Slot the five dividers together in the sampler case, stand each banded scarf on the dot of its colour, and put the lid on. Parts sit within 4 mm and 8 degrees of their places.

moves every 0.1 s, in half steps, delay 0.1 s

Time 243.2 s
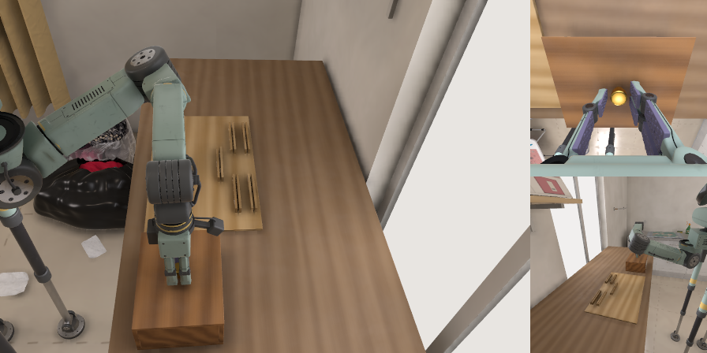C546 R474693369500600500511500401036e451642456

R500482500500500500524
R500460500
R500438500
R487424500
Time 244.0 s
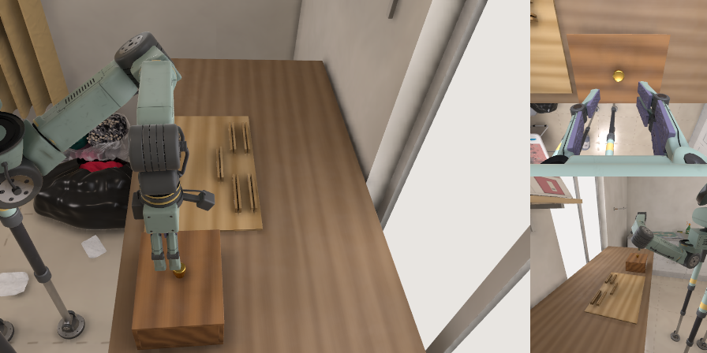C546 R466673368501600500511500401060e446631455

R430490491
R448496493
R467498496e507506498
R483500499e513514497
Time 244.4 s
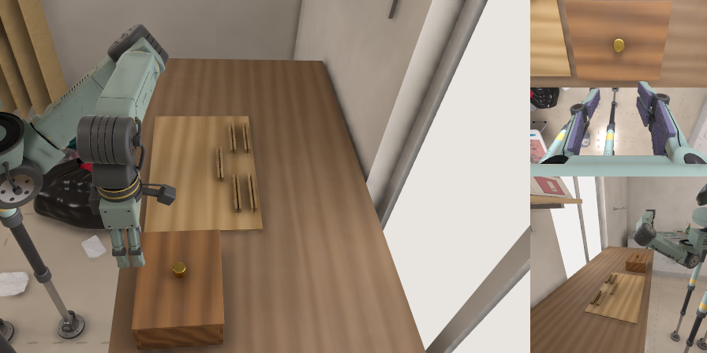C546 R453671367501600500511500401060e445629455

hold
hold
hold
hold
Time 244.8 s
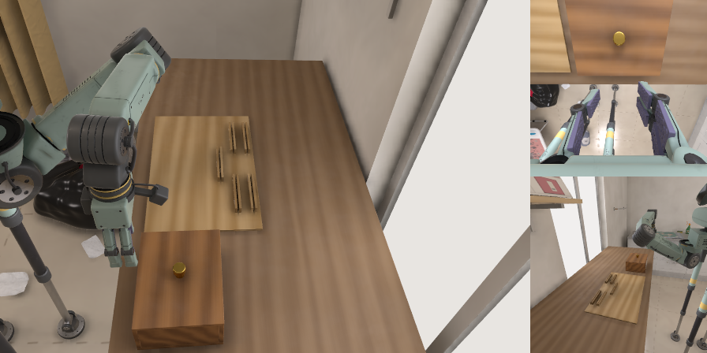C546 R451671367500600500511500401060e446630455

hold
hold
hold
hold
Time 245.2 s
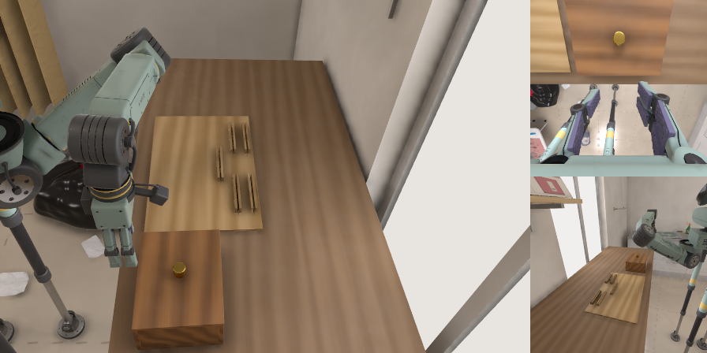C546 R451671367500600500511500401060e446631455

hold
hold
hold
hold
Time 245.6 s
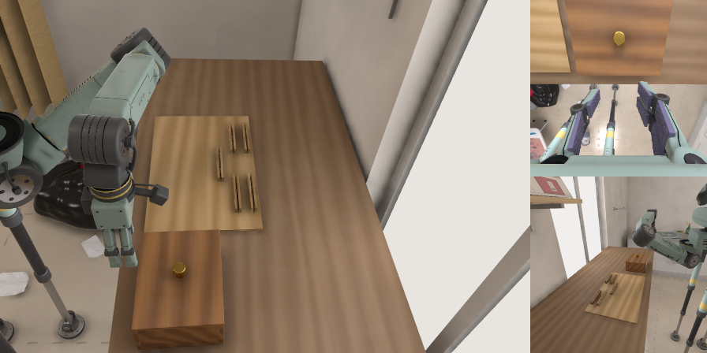C546 R451671367500600500511500401060e446631455

done
